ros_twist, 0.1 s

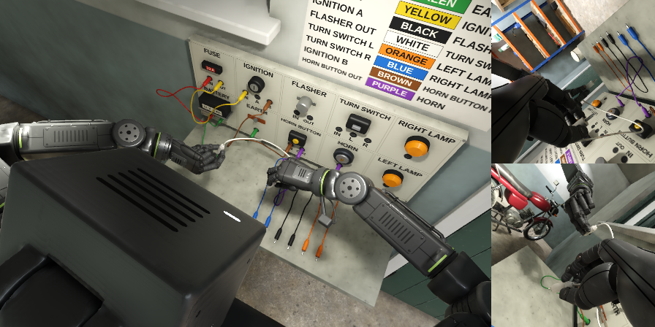R 448 42 182, 8 49 -87, -9 87 49, 4, tips 13 30 105, 20 47 105, 5 46 105, -9 36 47, -18 35 43. L 426 185 243, 87 -44 -24, 49 84 24, 7, tips 13 -27 105, 20 -47 106, 5 -47 105, -9 -36 47, -18 -35 43. Base. Camera 79 -83 868, 47 26 -84, 48 -88 -1

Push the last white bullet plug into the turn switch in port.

right_twist: {linear: {x: 0.000, y: -0.012, z: 0.000}, angular: {x: 0.00, y: 0.00, z: 0.00}}
right_gripper: {position: 0.000}
right_thumb: {thumb_x: 0.000, thumb_y: 0.000, thumb_z: 0.000}
right_index: {index_x: 0.000, index_y: 0.000, index_z: 0.000}
right_middle: {middle_x: 0.000, middle_y: 0.000, middle_z: 0.000}
right_ring: {ring_x: 0.000, ring_y: 0.000, ring_z: 0.000}
right_little: {little_x: 0.000, little_y: 0.000, little_z: 0.000}
left_twist: {linear: {x: 0.001, y: -0.016, z: 0.004}, angular: {x: 0.00, y: 0.00, z: 0.00}}
left_gripper: {position: 0.000}
left_thumb: {thumb_x: 0.000, thumb_y: 0.000, thumb_z: 0.000}
left_index: {index_x: 0.000, index_y: 0.000, index_z: 0.000}
left_middle: {middle_x: 0.000, middle_y: 0.000, middle_z: 0.000}
left_ring: {ring_x: 0.000, ring_y: 0.000, ring_z: 0.000}
left_little: {little_x: 0.000, little_y: 0.000, little_z: 0.000}
cmd_vel: {linear: {x: 0.000, y: -0.005}, angular: {z: 0.00}}
